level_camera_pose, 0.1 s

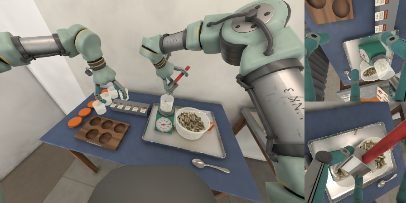R 116 283 511, 51 78 35, 55 2 -84, 88, tips 0 -11 147, 67 41 145, -54 42 145. L -183 299 402, 15 98 10, -13 -9 99, 96, tips 0 56 147, 48 -28 147, -49 -28 147. Base. Head 0 40. Camera 1368, 0 65 76, 100 0 0
R529571378551578535555502416088t500500500i500500500m500500500 L454575351515598510487491599096t500500500i500500500m500500500 B500500500 E500500

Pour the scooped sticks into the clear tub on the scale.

R529571378552578535555502416074t500522486i499490502m505479502
